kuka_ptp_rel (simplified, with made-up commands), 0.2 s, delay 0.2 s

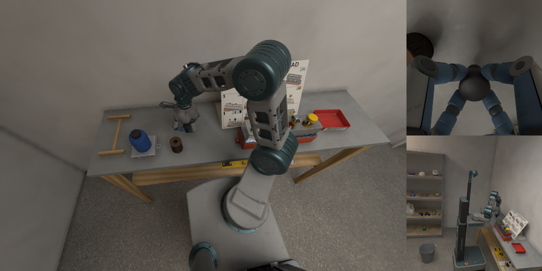R joints 40 -85 20 110 2 48 106, 462 153 67, 4 2 -100, 45 -89 0, 34, tips 0 -26 156, 26 0 156, 0 27 157, -27 0 156. Torso joints 589. Base. Head -10 58. Camera 8 152 697, 52 -9 -85, -17 -99 0

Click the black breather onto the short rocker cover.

PTP_REL {A1 4.64, A2 -6.00, A3 -8.04, A4 9.05, A5 7.06, A6 -6.87, A7 -4.01}
GRIP(19.4)
